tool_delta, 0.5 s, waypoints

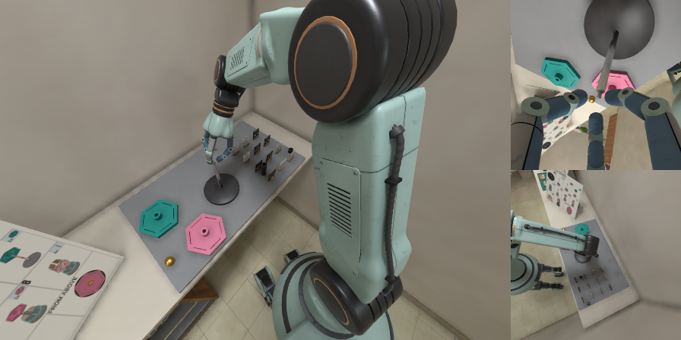R -141 431 367, -31 88 -35, 75 0 -66, 24, tips 0 -20 147, 17 10 146, -18 10 147. Base. Camera 1498, 0 81 59, 100 0 0

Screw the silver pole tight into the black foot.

R515500529500500500499t500499499i500500500m500500501 B500500500
